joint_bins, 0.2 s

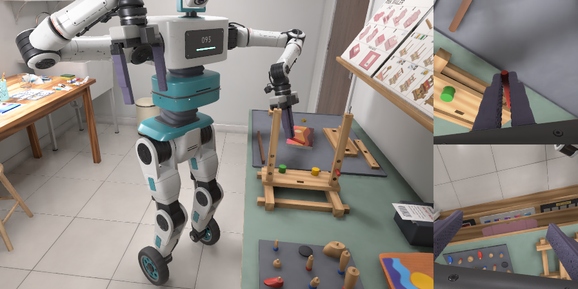R joints 150 88 -112 121 -70 114 -157, 313 -394 1149, 14 3 -99, -26 97 0, 128. L joints 88 52 -108 125 -122 68 -106, 440 195 883, 34 -3 -94, 10 99 0, 11. Torso joints 397. Base. Camera 961 -850 1379, -59 68 -44, 74 67 3

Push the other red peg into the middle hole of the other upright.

128 128 128 128 128 128 128 255 131 121 128 129 136 117 89 0 128 128 128 128
